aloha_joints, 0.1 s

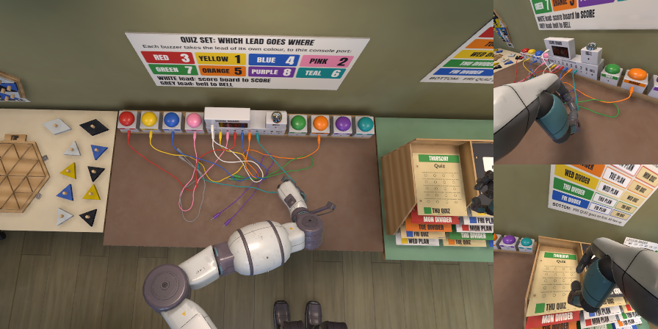R joints 119 74 -90 121 68 -76 77, 660 -352 340, -1 20 -98, 91 -41 -9, 10, tips 24 37 133, 26 80 135, 9 54 92. L joints 91 48 -94 118 24 -84 136, 708 149 99, 33 -28 -90, -66 -75 -1, 0, tips 24 -51 132, 27 -70 139, 9 -54 86. Torso joints 492. Base. Camera 544 339 1236, 22 0 -98, 2 -100 1
[1.592, 0.831, -1.637, 2.058, 0.425, -1.465, 2.379, 0.00, 0.024, -0.051, 0.132, 0.027, -0.070, 0.139, 0.009, -0.054, 0.086, 2.075, 1.297, -1.570, 2.103, 1.183, -1.334, 1.338, 0.08, 0.024, 0.037, 0.133, 0.026, 0.080, 0.135, 0.009, 0.054, 0.092, 0.492, 0.000, 0.000, 0.000]

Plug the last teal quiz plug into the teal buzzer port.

[1.593, 0.831, -1.638, 2.066, 0.421, -1.467, 2.379, 0.00, 0.024, -0.051, 0.132, 0.029, -0.062, 0.134, 0.009, -0.054, 0.087, 2.076, 1.300, -1.570, 2.105, 1.183, -1.333, 1.337, 0.08, 0.024, 0.037, 0.133, 0.026, 0.080, 0.135, 0.009, 0.055, 0.092, 0.492, 0.000, 0.000, 0.000]
